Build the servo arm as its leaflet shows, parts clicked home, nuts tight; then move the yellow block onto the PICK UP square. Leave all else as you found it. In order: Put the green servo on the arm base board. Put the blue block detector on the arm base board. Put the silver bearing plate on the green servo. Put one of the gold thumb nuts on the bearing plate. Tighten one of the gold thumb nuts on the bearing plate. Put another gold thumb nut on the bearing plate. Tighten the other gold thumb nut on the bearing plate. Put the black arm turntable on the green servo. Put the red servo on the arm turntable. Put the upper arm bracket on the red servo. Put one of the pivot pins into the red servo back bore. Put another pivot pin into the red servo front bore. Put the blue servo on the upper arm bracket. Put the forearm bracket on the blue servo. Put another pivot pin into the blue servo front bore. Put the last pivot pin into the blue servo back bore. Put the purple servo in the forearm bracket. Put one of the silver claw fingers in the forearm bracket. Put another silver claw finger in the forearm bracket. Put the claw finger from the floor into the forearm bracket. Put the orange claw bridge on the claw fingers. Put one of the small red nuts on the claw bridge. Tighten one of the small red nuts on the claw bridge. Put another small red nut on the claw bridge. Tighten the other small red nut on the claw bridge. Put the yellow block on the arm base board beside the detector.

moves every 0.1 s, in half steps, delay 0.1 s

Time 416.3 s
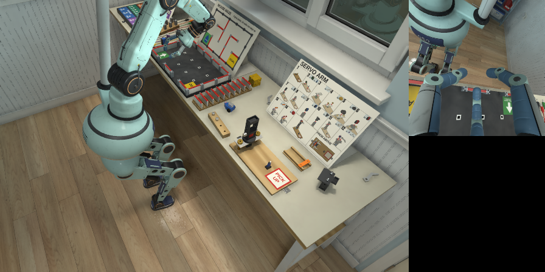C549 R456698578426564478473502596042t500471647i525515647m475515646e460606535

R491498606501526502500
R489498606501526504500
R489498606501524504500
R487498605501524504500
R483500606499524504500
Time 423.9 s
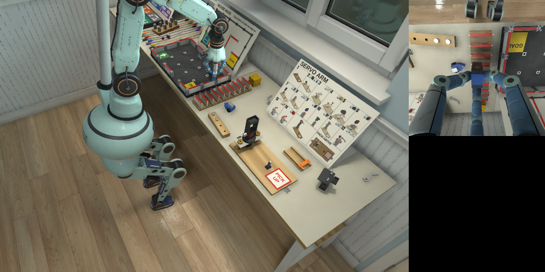C549 R515694524499600501500499600019t500483646i516509646m485508645e441590505

R563484388
R563484388498498501500
R561482388498496501500
R561482388
R561482388498498499500t501514493i486487490m510493495
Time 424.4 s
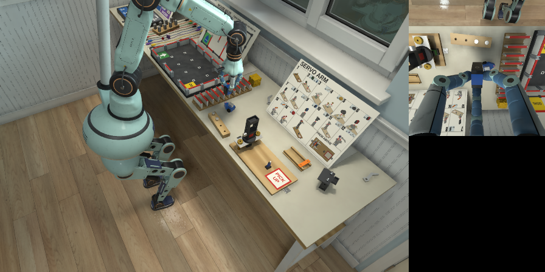C549 R532689494499600501498499600019t500483646i516509646m485508645e451592502

R562484386498498499500
R562484386
R558484393498498501500
R551486405
R538492427498498499500
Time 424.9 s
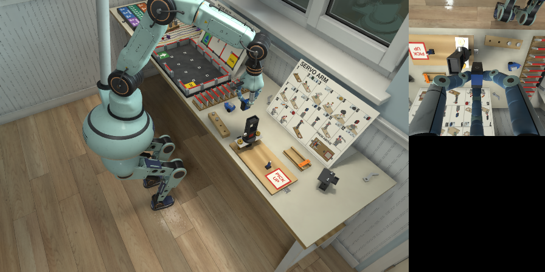C549 R548684464498600501496499600019t500483646i515509646m485508646e466600492

R526500451
R514508475
R506516492
R502512499
hold
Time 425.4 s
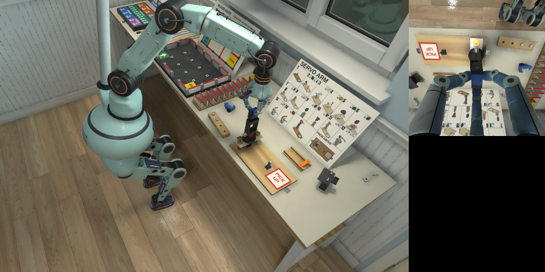C549 R553686455499600500496500600019t500483646i515509646m485508646e474605486

hold
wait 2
R502504499498502501500
R506508498496504499500
hold
hold
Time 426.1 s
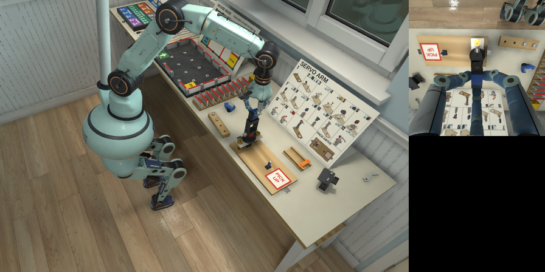C549 R554687455500600498497502600019t500483646i515509646m485508646e474606487

R500506500
R500512500t501514493m509494495
R500516500
R500516500
R500514500
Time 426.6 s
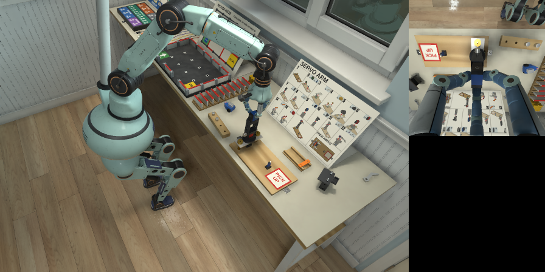C549 R554689455500600498497502600019t500483646i515509646m485508646e474606487

R500512500
hold
hold
R500500500
R500494500
hold
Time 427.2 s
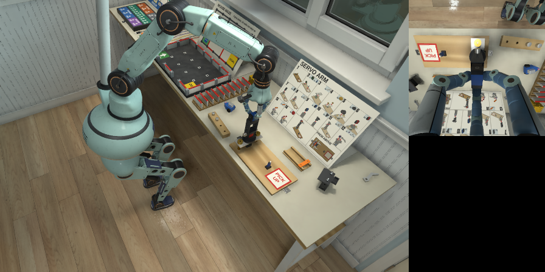C549 R553691455500600498497502600019t500483646i515509645m485508645e475606487

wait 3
Rt501514493i487486491m508494496
hold
hold
Rt500507497i493493496m504497498
Rt500499500i499500500m501500500
Rt500498500i502501500m498501500
Rt500496500i503502500m496502500
Rt500493500i506503500m493504500
Rt500492500i507504500
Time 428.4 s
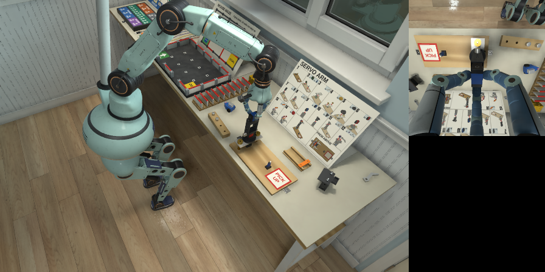C549 R554690455500600498497502600024t500480647i518510646m483509646e475606487

Rt500495500i504502500
hold
hold
hold
R500486500m500501500
R500472500
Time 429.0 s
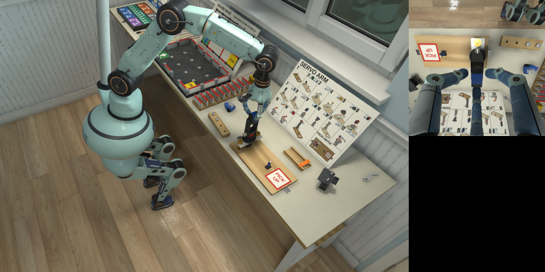C549 R554690455500600498497502600037t500473647i523513646m477513646e475606487

R498462501
R498458501t500494500i506503500m494503500
R500460500t500482500i516509500m484509500
R500468500t500472500i525514500m475514500
R500482500i521512500
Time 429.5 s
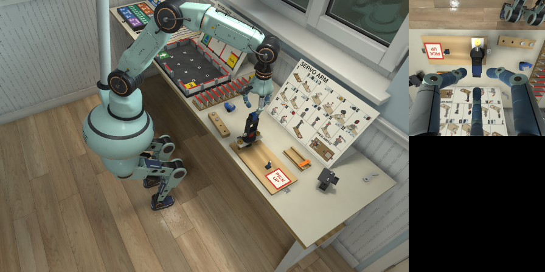C549 R553681455500600498497502600043t500470647i525514646m475515646e473605487

hold
hold
hold
hold
B501498500
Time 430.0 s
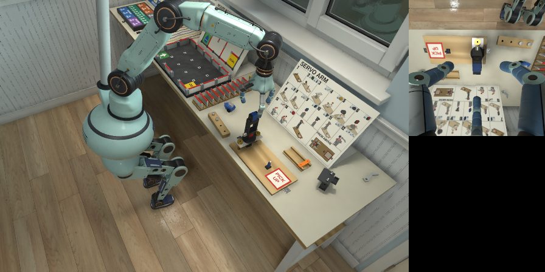C549 R553678455500600498497502600095t500444647i548528646m452528646e473604487

B502496500
B503493500
B503490500
B504487500
B505484500
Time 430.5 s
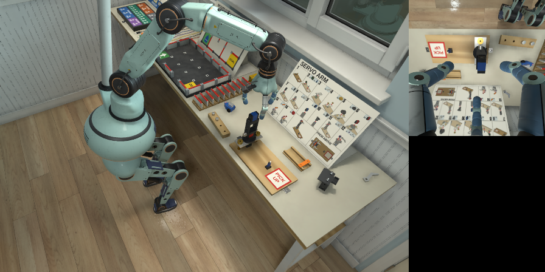C549 R556678452500600498497502600095t500444647i548528646m452528646e475604485

B507481500
B508479501
B508477501
B509475500
B510472500
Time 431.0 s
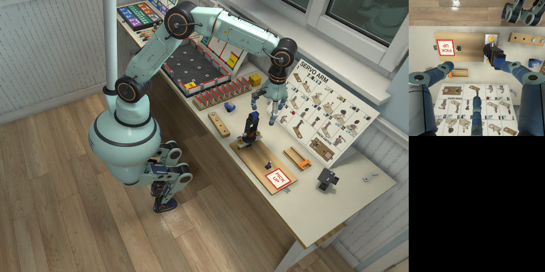C549 R564678444500600498497502600095t500444647i548528646m452528646e482604477

B511470500
B511468501
B512467501
B512465500
B513464500
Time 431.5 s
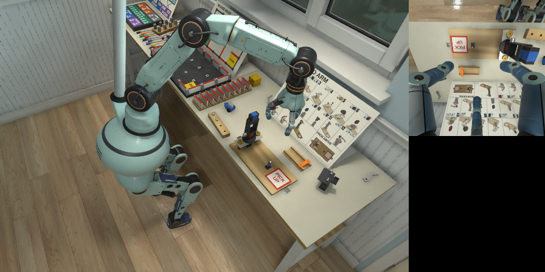C549 R576678432500600498497502600095t500444647i548528646m452528646e495604464

B513463500
B513462501
B514461501
B514461501
B514461500
